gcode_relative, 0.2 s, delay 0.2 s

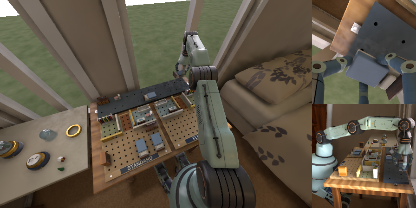R 593 -326 85, 0 0 -100, 6 100 0, 51, tips 0 -31 146, 30 16 146, -31 17 146. Base. Camera 48 177 602, 54 -27 -80, -44 -90 0

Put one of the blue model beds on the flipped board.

G91 G1 X-0.3 Y0.5 Z1.9 A0.0 B0.0 C0.0 S36.4
